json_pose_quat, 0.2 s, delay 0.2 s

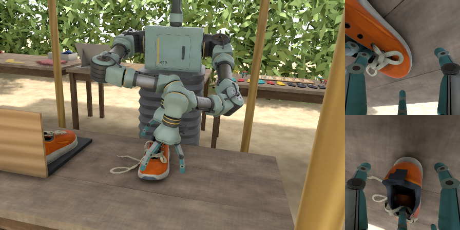R 397 -4 61, 2 -20 -98, 46 87 -17, 142, tips 0 -82 147, 71 41 147, -69 39 148. L 565 32 57, 1 -20 -98, 11 97 -19, 142, tips 0 82 146, 68 -41 148, -70 -41 147. Base. Camera 1448 172 535, -94 -11 -32, -13 99 5
{"right": {"position": [0.397, -0.004, 0.061], "rotation": [0.035, 0.232, 0.967, -0.094], "gripper": 0.142, "thumb": [0.000, -0.082, 0.147], "index": [0.071, 0.041, 0.147], "middle": [-0.069, 0.039, 0.148]}, "left": {"position": [0.565, 0.032, 0.057], "rotation": [0.012, 0.056, 0.993, -0.099], "gripper": 0.142, "thumb": [0.000, 0.082, 0.146], "index": [0.068, -0.041, 0.148], "middle": [-0.070, -0.041, 0.147]}, "base": [0.000, 0.000, 0.000]}

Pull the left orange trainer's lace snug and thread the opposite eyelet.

{"right": {"position": [0.398, 0.001, 0.070], "rotation": [0.025, 0.233, 0.971, -0.048], "thumb": [0.000, -0.083, 0.146], "middle": [-0.078, 0.046, 0.143]}, "left": {"position": [0.563, 0.037, 0.069], "rotation": [0.008, 0.060, 0.997, -0.054], "thumb": [0.000, 0.083, 0.146], "index": [0.079, -0.042, 0.143], "middle": [-0.071, -0.040, 0.146]}}
